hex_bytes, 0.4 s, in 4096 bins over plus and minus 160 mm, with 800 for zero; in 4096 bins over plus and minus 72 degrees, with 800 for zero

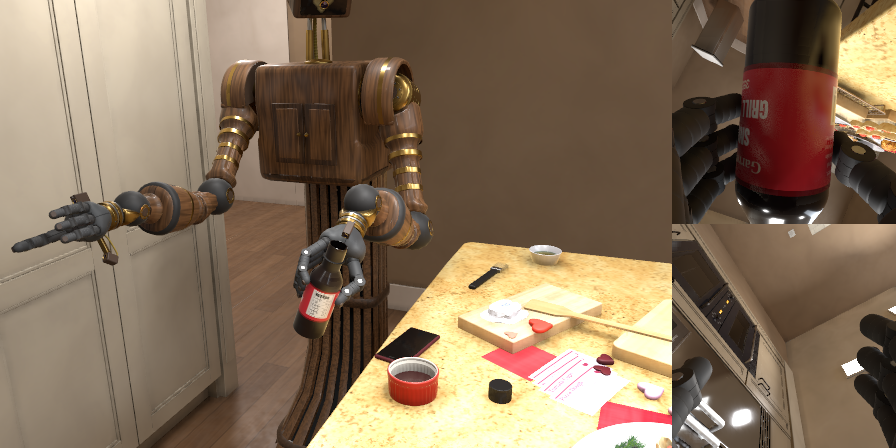R -532 315 1010, -37 -5 -93, 85 -41 -32, 100, tips 0 -60 145, 23 58 147, 0 58 147, -23 58 147. L -37 424 987, -36 47 -81, 91 36 -19, 52, tips 0 36 145, 23 -33 146, 0 -34 147, -23 -31 146. Camera 597, -1 29 96, 100 3 0

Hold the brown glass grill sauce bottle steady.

8FE7FA78378076977935780080080080080080080080080080080080080577E7EF8137E7871B4A800800800800800800800800800800800800
